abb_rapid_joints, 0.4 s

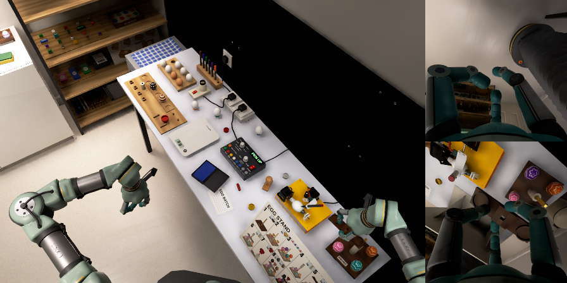R joints 95 72 -99 93 -107 87 -52, 493 -441 216, 17 19 -97, -66 -70 -26, 32, tips 0 -20 144, 24 12 146, -23 10 146. L joints 103 61 -97 119 -118 110 -68, 419 300 267, 0 0 -100, -1 -100 0, 10, tips 0 0 147, 16 -10 109, -16 -10 108. Torso joints 392. Base. Camera -30 -57 1362, 57 11 -81, 19 -98 0
T_ROB_R: MoveAbsJ [95.4,72.4,-98.9,93.4,-106.9,86.6,-52.5], vmax, fine, tool0;
T_ROB_R: g_MoveTo 32.0;
T_ROB_R: Set_thumb [0.0,-20.4,144.3];
T_ROB_R: Set_index [24.3,11.6,146.0];
T_ROB_R: Set_middle [-22.6,10.0,146.4];
T_ROB_L: MoveAbsJ [102.6,60.7,-96.6,118.8,-118.3,110.2,-68.2], vmax, fine, tool0;
T_ROB_L: g_MoveTo 9.7;
T_ROB_L: Set_thumb [0.0,0.3,147.1];
T_ROB_L: Set_index [16.3,-9.9,108.5];
T_ROB_L: Set_middle [-16.5,-9.7,108.3];
Set_torso [391.6];
Set_base [0.0,0.0,0.0];

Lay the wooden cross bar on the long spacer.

T_ROB_R: MoveAbsJ [90.8,76.0,-97.8,79.2,-98.7,83.0,-72.0], vmax, fine, tool0;
T_ROB_R: g_MoveTo 17.2;
T_ROB_R: Set_thumb [0.0,-17.4,143.5];
T_ROB_R: Set_index [11.8,8.9,141.9];
T_ROB_R: Set_middle [-10.4,6.3,141.9];
T_ROB_L: MoveAbsJ [102.5,60.6,-96.7,118.6,-118.3,110.2,-68.3], vmax, fine, tool0;
T_ROB_L: g_MoveTo 9.8;
T_ROB_L: Set_thumb [0.0,0.1,146.7];
T_ROB_L: Set_index [16.4,-10.0,108.4];
T_ROB_L: Set_middle [-16.6,-9.8,108.2];
Set_base [-0.1,0.0,0.0];
